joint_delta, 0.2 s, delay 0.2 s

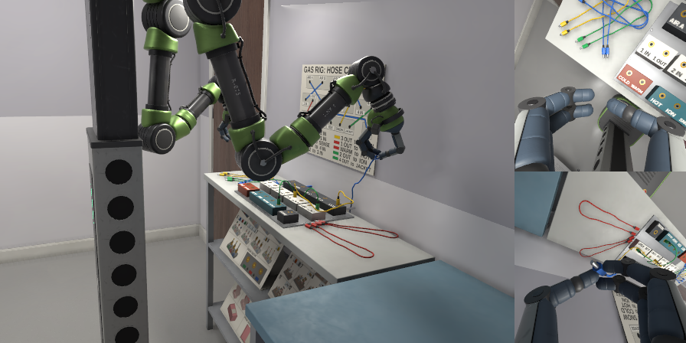R joints 12 12 122 -11 -101 -139, 533 -293 1118, 12 27 -96, -61 78 14, 0, tips 0 -10 130, 12 12 131, -12 1 129. L joints 26 -14 141 27 -110 100, 358 339 1060, 11 33 -94, 48 -84 -24, 16, tips 0 17 129, 12 -16 131, -12 -16 130. Torso joints 744. Base. Camera -215 -1118 1334, 41 88 -24, 91 -42 3

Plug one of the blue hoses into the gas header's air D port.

R533509511526487474500t500503499i500492495m500500500 L500500500500500500499t500500500i500499500m500500500 B500500500
